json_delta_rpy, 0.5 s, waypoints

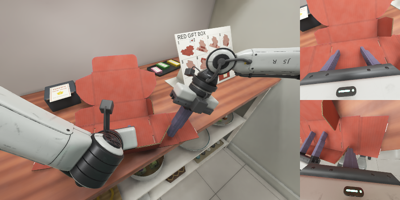R 375 -165 36, -6 43 -90, -23 -88 -41, 0. L 443 19 20, 72 -4 -70, -5 -100 0, 84. Base. Camera 150 -24 394, 74 -21 -64, -28 -96 0

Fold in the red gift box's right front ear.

{"right": {"position": {"x": 16.0, "y": 78.8, "z": -4.8}, "rotation": {"roll": 0.1, "pitch": -0.3, "yaw": -0.1}}, "left": {"position": {"x": -1.9, "y": 1.4, "z": -11.7}, "rotation": {"roll": 0.1, "pitch": 1.8, "yaw": 0.0}}}
